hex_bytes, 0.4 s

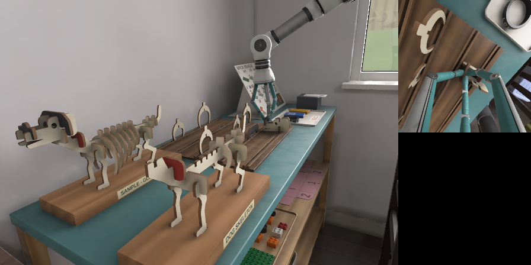R 267 278 1075, 9 100 -4, 86 -10 -51, 3, tips 0 -8 200, 6 5 200, -5 5 199. Base. Camera 342, -1 29 96, 100 5 0

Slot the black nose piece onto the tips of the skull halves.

8047EF88D7AC816801FA8800800800800800800800800800800800800
